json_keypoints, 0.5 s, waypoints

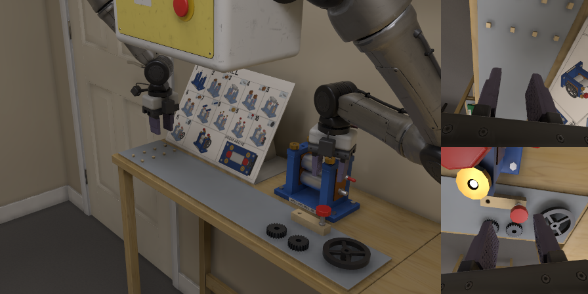R 315 -68 152, 1 0 -100, 31 -95 0, 47. L 238 478 118, 0 0 -100, 100 -1 0, 34. Base. Camera -568 -680 668, 61 68 -40, 75 -67 1
{"right": {"points": [314.4, -68.2, 272.1, 304.7, -36.1, 152.1, 325.8, -99.8, 152.1]}, "left": {"points": [238.2, 478.5, 237.7, 265.1, 477.7, 117.6, 210.9, 478.1, 117.7]}, "base": [0.0, 0.0, 0.000]}

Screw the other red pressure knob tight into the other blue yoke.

{"right": {"points": [288.2, -81.1, 217.9, 269.3, -53.3, 98.0, 308.5, -107.7, 97.9]}, "left": {"points": [238.2, 478.5, 237.9, 265.1, 477.8, 117.9, 211.0, 478.2, 118.0]}}
